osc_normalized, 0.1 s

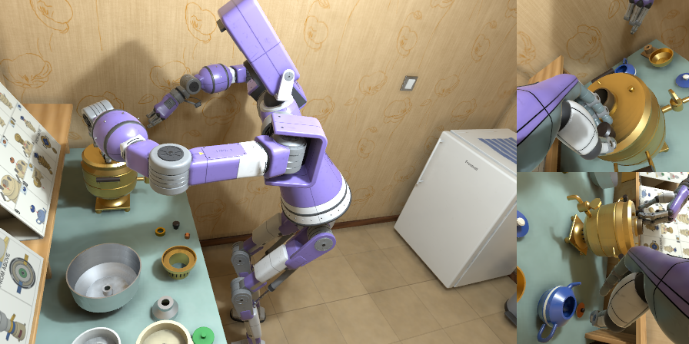R 511 -309 201, 63 -17 -76, 25 97 -1, 14, tips 15 26 124, 15 67 125, 6 44 75, -10 41 66. L 588 18 245, 0 0 -100, -35 94 0, 17, tips 16 -28 124, 24 -60 125, 6 -61 125, -10 -43 55. Base. Camera 267 1000 909, -14 -82 -56, -99 6 16

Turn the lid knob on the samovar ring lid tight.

[0.000, 0.000, 0.000, 0.000, 0.000, 0.000, 0.70, 0.000, 0.000, 0.000, 0.000, 0.000, 0.000, 0.000, 0.000, 0.000, 0.000, 0.000, 0.000, -0.003, -0.006, 0.000, -0.001, -0.006, -0.005, 0.95, 0.000, 0.000, 0.000, 0.000, 0.000, 0.000, 0.000, 0.000, 0.000, 0.000, 0.000, 0.000, 0.000, 0.000, 0.000]
